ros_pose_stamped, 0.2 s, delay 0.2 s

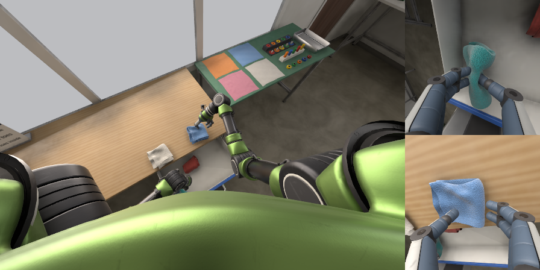R 507 -45 869, -5 16 -99, 29 -94 -17, 50, tips 0 -34 146, 12 33 147, -12 33 147. L 138 131 781, -22 35 -91, 33 -85 -40, 8, tips 0 15 144, 12 -10 146, -12 -11 146. Base. Head -5 66. Camera 91 -4 1663, 41 -4 -91, -9 -100 0
right_pose: {position: {x: 0.5066, y: -0.0447, z: 0.8690}, orientation: {x: -0.986, y: -0.146, z: 0.012, w: 0.085}}
right_gripper: {position: 0.0495}
right_thumb: {thumb_x: 0.0000, thumb_y: -0.0339, thumb_z: 0.1457}
right_index: {index_x: 0.0115, index_y: 0.0327, index_z: 0.1467}
right_middle: {middle_x: -0.0115, middle_y: 0.0326, middle_z: 0.1467}
left_pose: {position: {x: 0.1383, y: 0.1315, z: 0.7809}, orientation: {x: -0.960, y: -0.187, z: 0.075, w: 0.195}}
left_gripper: {position: 0.0081}
left_thumb: {thumb_x: 0.0000, thumb_y: 0.0147, thumb_z: 0.1442}
left_index: {index_x: 0.0115, index_y: -0.0098, index_z: 0.1464}
left_middle: {middle_x: -0.0115, middle_y: -0.0111, middle_z: 0.1459}
base: {forward: 0.0000, left: 0.0000, turn_left: 0.000}
head: {pan: -0.087, tilt: 1.150}

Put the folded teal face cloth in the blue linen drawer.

right_pose: {position: {x: 0.5067, y: -0.0445, z: 0.8689}, orientation: {x: -0.986, y: -0.146, z: 0.012, w: 0.085}}
right_gripper: {position: 0.0494}
right_thumb: {thumb_x: 0.0000, thumb_y: -0.0340, thumb_z: 0.1456}
right_index: {index_x: 0.0115, index_y: 0.0332, index_z: 0.1466}
right_middle: {middle_x: -0.0115, middle_y: 0.0327, middle_z: 0.1466}
left_pose: {position: {x: 0.1441, y: 0.1190, z: 0.7542}, orientation: {x: -0.960, y: -0.187, z: 0.075, w: 0.194}}
left_gripper: {position: 0.0000}
left_thumb: {thumb_x: 0.0000, thumb_y: 0.0039, thumb_z: 0.1400}
left_index: {index_x: 0.0115, index_y: -0.0001, index_z: 0.1425}
left_middle: {middle_x: -0.0115, middle_y: -0.0033, middle_z: 0.1433}
base: {forward: 0.0001, left: 0.0000, turn_left: 0.000}
head: {pan: -0.086, tilt: 1.150}
